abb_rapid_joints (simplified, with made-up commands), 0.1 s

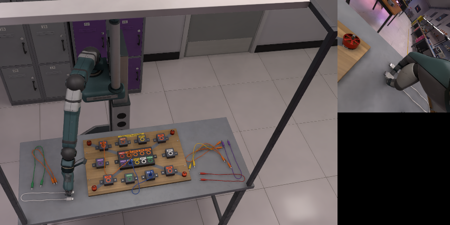R joints -72 66 74 2 -10, 264 665 14, 10 -1 -99, 18 98 1, 4, tips 15 33 124, 16 61 124, 7 44 69. Torso joints 744. Base. Camera 133 1637 1846, -22 -60 -77, -97 23 10
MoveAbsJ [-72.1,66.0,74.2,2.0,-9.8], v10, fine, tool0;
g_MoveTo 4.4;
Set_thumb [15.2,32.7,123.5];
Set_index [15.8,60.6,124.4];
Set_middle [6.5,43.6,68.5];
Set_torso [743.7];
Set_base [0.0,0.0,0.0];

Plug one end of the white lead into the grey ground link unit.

MoveAbsJ [-72.0,66.3,73.9,2.3,-8.0], v20, fine, tool0;
g_MoveTo 0.0;
Set_thumb [16.2,42.8,121.5];
Set_index [16.9,52.5,122.3];
Set_middle [6.5,43.6,66.3];
